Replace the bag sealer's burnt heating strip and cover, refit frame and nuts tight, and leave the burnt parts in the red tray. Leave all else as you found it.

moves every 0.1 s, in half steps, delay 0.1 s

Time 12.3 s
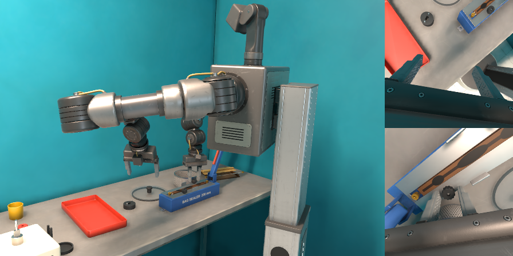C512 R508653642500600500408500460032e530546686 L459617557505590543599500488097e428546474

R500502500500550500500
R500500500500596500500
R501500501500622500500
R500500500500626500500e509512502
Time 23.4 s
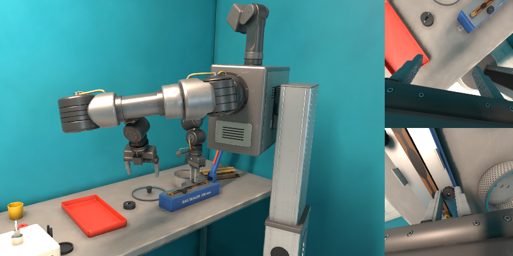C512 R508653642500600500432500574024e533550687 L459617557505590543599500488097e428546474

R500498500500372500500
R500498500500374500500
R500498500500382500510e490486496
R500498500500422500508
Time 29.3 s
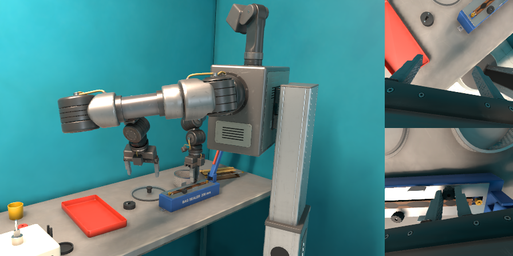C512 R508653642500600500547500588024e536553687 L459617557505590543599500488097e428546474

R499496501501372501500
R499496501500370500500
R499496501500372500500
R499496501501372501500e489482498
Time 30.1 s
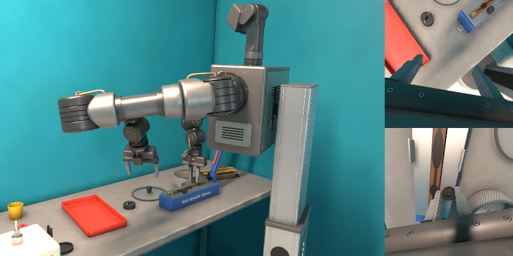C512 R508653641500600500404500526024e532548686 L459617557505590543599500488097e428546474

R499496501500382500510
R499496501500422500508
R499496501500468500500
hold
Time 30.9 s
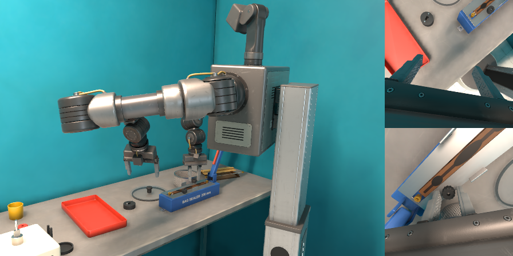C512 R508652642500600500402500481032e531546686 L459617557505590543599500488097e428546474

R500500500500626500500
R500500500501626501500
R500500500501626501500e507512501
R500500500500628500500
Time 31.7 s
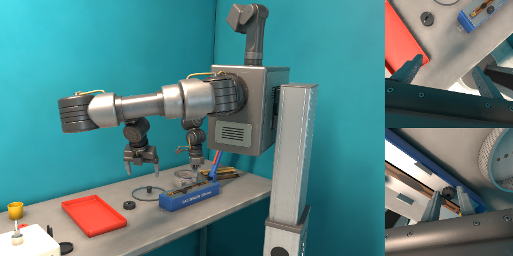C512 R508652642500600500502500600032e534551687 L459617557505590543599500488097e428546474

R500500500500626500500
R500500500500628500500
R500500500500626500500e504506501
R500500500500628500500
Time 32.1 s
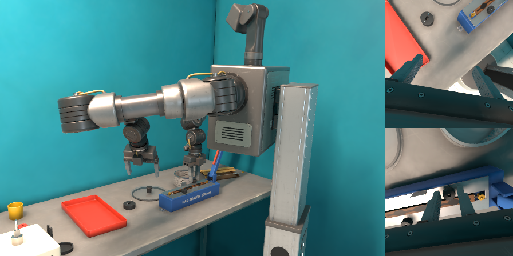C512 R508652642500600500579500561032e536554687 L459617557505590543599500488097e428546474

R500498500500626500500
R500500500500628500500
R500500500501626499500
R501500499500628500500e503506500
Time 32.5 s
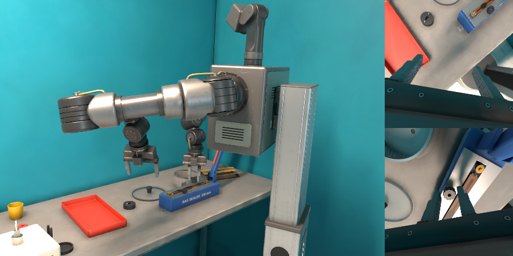C512 R508652642500600500597500477032e537556688 L459617557505590543599500488097e428546474

R500500500500626500500
R500500500500628500500
R500500500500626500500
R500500500500626500500
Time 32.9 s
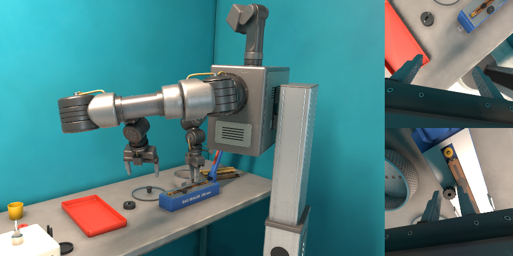C512 R508652642500600500533500406032e539558687 L459617557505590543599500488097e428546474

R500500500500618500468e504504501
R501500499500578500500
R500498500500534500500
hold
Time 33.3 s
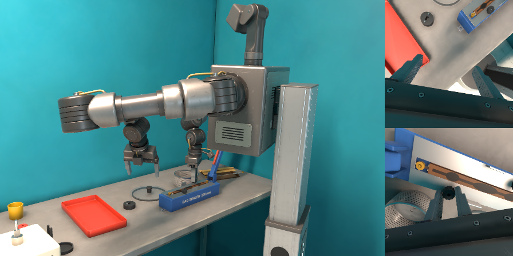C512 R508652642500600500478500403024e539559687 L459617557505590543599500488097e428546474

hold
hold
R500498500500450500500
R500498500500400500500
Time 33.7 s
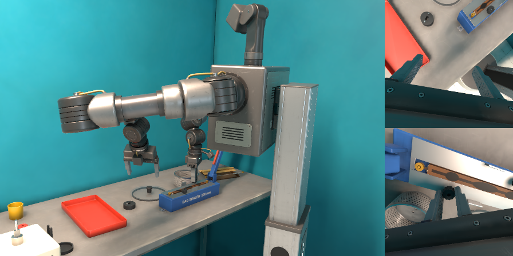C512 R508652641500600500486500401023e540559687 L459617557505590543599500488097e428546474

R499498501500372500500
R499498501500372500500e492486500
R499498501500372500500
R500498503500374500500
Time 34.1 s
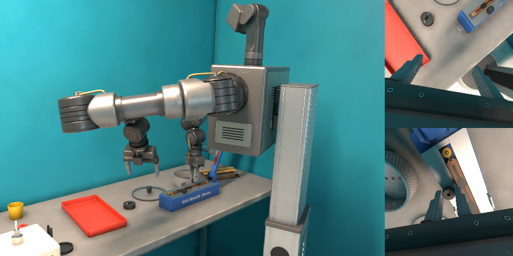C512 R508652641500600500560500420023e539558687 L459617557505590543599500488097e428546474

R500498503500372500500
R500498503500372500500e490484499
R499498501500372500500
R499498501500372500500
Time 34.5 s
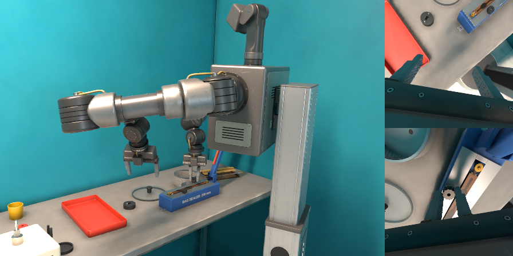C512 R508652641500600500600500496023e537556687 L459617557505590543599500488097e428546474

R499498501500372500500
R499498501500372500500e492486500
R499498501501372501500
R499498501501372501500
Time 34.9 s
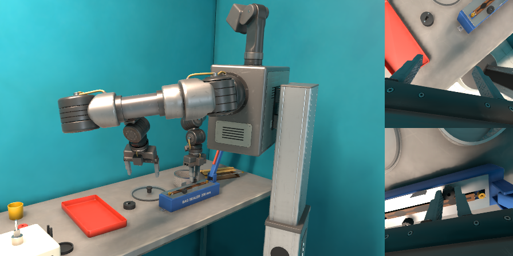C512 R508652641500600500565500576023e536554687 L459617557505590543599500488097e428546474

R499498501500374500500e489482498
R499498501500374500500
R499498501500372500500
R499498501500372500500
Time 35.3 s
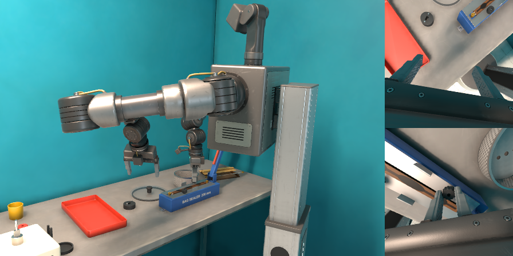C512 R508652642500600500471500596023e534550687 L459617557505590543599500488097e428546474

R499498501500372500500
R499498501500372500500e487482496
R500498500500372500500
R500498500500374500500
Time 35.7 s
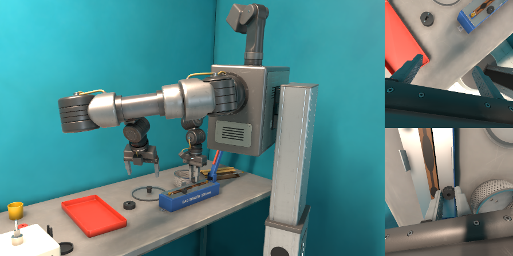C512 R508652642500600500412500548023e532549687 L459617557505590543599500488097e428546474

R500500500500372500500
R500500500500380500500
R500496500500422500500
R500494500500468500500
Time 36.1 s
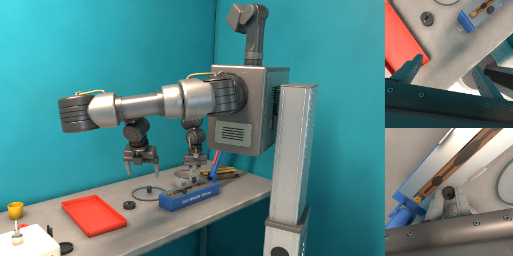C512 R508652642500600500406500466023e531546686 L459617557505590543599500488097e428546474

hold
R500498500
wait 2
R500482500e497480503
R501462499500506500500
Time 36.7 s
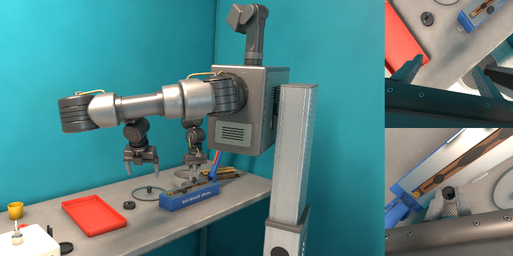C512 R508651642500600500408500460023e531545686 L459617557505590543599500488097e428546474

R505444491500526500500
R513436479500548500500
R524436458500570500500
R535442440500586500500e461468478
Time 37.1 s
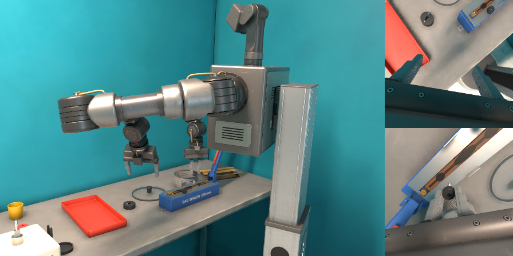C512 R509641640500600500403500476023e530538687 L459617557505590543599500488097e428546474

R541454430500596500500e443476465
R541468432499596499500e434482457
R534484447499576499500e447492461
R524496467500550497500e463502470
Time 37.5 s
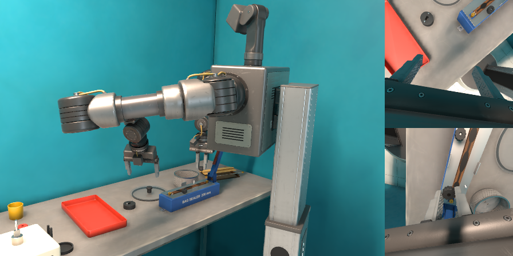C512 R517631627499600500407499537023e521533681 L459617557505590543599500488097e428546474

R517502478500534500500e473510479
R517508481500532500500e476514476
R516504482500532500500e472500478
R516504476499530499500e452466455
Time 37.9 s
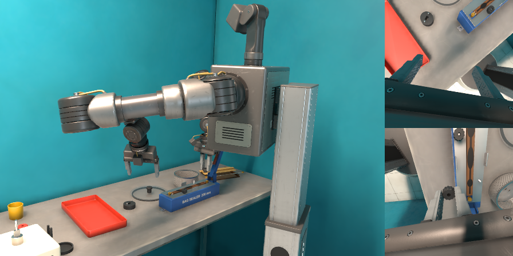C512 R521631621500600500423500563023e514534675 L459617558505590543599500488097e428546474

R519512479500538500500e435452431
R522534482500562500500e461512457
R526560486500584500500e507598501
R525580490500596500500e546652536
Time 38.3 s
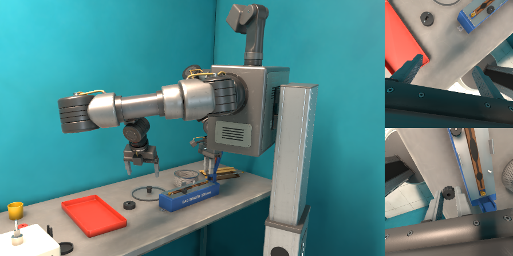C512 R525635617499600500445499584023e504531665 L459617557505590543599500488097e428546474

R520590499500602500500e564644530
R514602499500602500500e572632527
R507596498501592501500e569608519
R504580498501570501500
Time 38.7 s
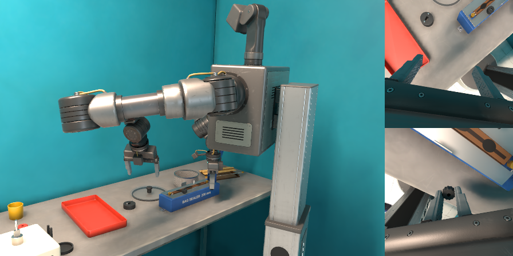C512 R529653616501600500512500599023e515559671 L459617558505590543599500488097e428546474

R503562500501546501500
R501546501499524501500
R500532500
R500518500
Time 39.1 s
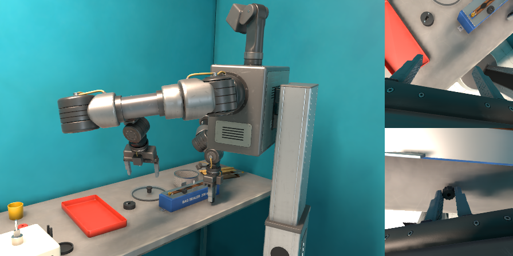C512 R529667616500600501547499588023e524572673 L459617557505590543599500488097e428546474

R499508499500498500513
hold
hold
hold
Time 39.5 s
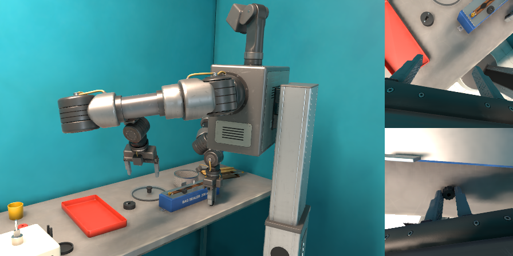C512 R529669616500600500547500588027e526574673 L459617557505590543599500488097e428546474

hold
hold
hold
hold
R501482501500502500500
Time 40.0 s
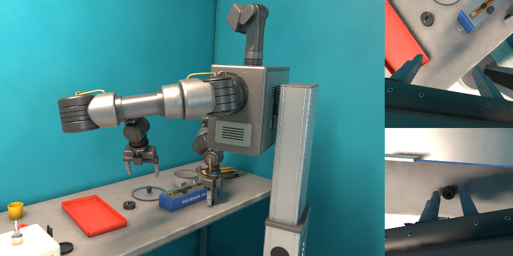C512 R529669616500600500547500588036e526573673 L459617557505590543599500488097e428546474

R501464501500508500500
R499448499500532500500
R496442496500560500500
R489440498500582500500e460452488
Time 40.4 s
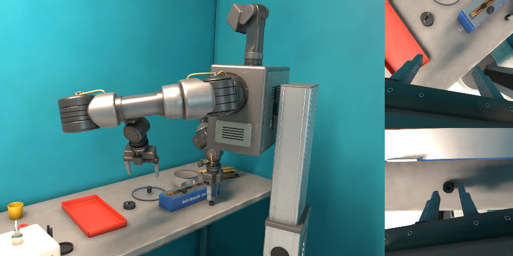C512 R529661616500600500559500580036e524570673 L459617558505590543599500488097e428546474

R481442497501594499500
R473446497501602499500
R466454493500604500500
R460464494500604500500
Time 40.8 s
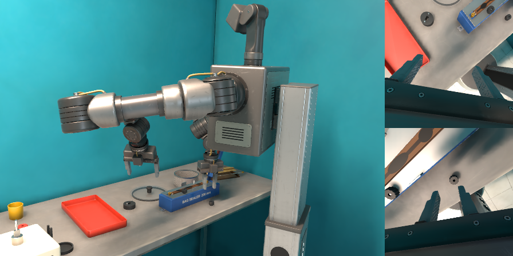C512 R525650615500600500596500527036e516560671 L459617557505590543599500488097e428546474

R454472491500604500500
R451480491500602500500e477466487
R447488490500602500500e479474487
R443494489499604499500e484480488
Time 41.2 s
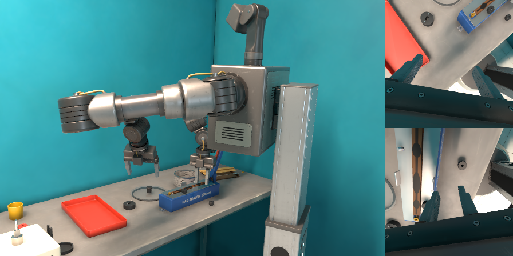C512 R515644613500600500590500456036e511552669 L459617557505590543599500488097e428546474

R443496489499602499500
R441498491500598500500
R441502491500590500500
R451508491500570500500
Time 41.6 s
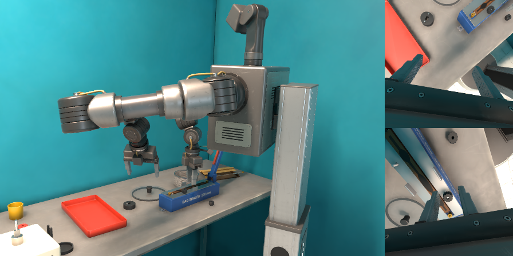C512 R503644611500600500540500409036e508549667 L459617557505590543599500488097e428546474

R466512493500548500500
R484510497500524500500
hold
hold
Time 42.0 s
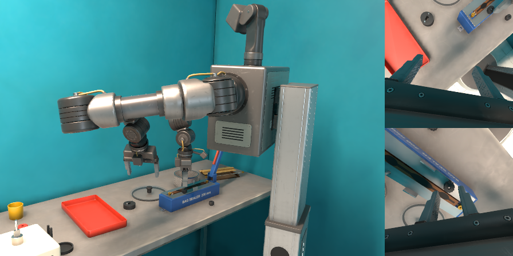C512 R497646610501600500512500401036e506551664 L459617557505590543599500488097e428546474

hold
hold
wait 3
R500516500
R500532500501502501500
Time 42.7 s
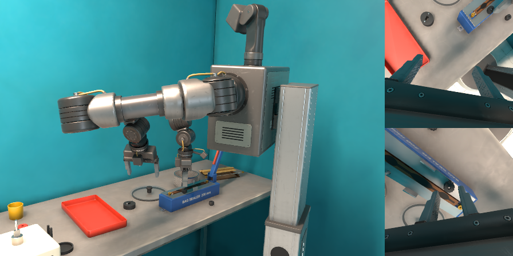C512 R497646610501600500512500401036e506551664 L459617557505590543599500488097e428546474

R500538500
R501530499
R501520499
R501510499500498500464
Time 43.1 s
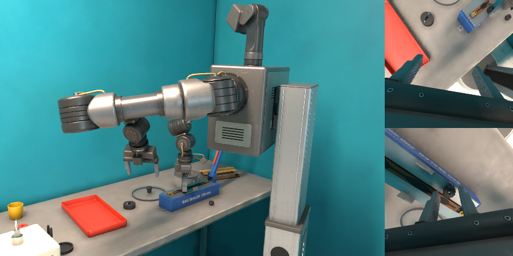C512 R497652610500600500511500401036e507556664 L459617557505590543599500488097e428546474

hold
hold
R500500500
hold
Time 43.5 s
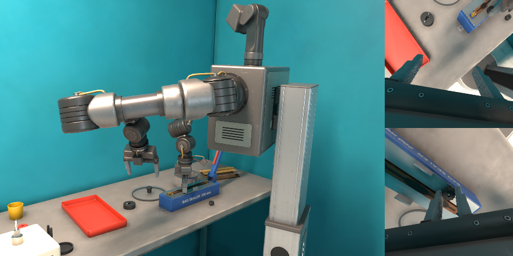C512 R497654610500600500512500401024e507557663 L459617557505590543599500488097e428546474

hold
R500500500499452501500e496488499
R500500500500402500500
R500500500500374500500
R500500500500372500500e488480492
